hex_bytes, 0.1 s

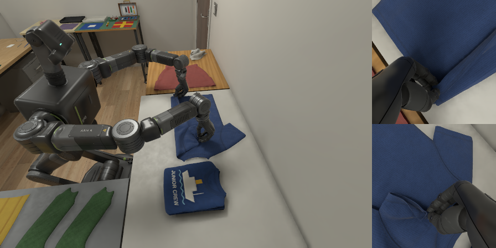R 54 672 567, -44 90 -5, 89 44 10, 0, tips 16 48 121, 21 58 127, 4 54 125, -12 48 122, -28 50 109. L -77 673 905, -63 77 -7, -77 -64 -8, 0, tips 16 -47 121, 19 -59 125, 4 -54 124, -12 -52 122, -28 -54 109. Base. Camera 709, -1 72 70, 100 2 0

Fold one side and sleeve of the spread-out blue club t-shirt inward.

80181480F800800800FFF8008008008008008008008008008008008008008008008017F58037D97FF7FDFFF800800800800800800800800800800800800800800800800800800
